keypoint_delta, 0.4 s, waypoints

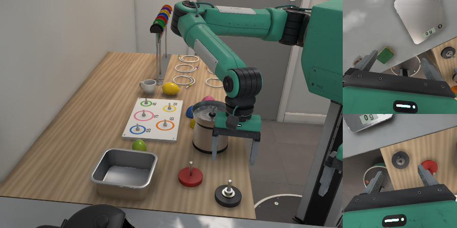R 167 533 661, -2 99 -13, -98 0 19, 88. L 347 450 418, 0 100 0, -69 0 73, 110. Camera 1579, 0 52 86, 100 -1 0

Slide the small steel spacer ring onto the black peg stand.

R500477500503501500494500502 L499500501501500499501500499
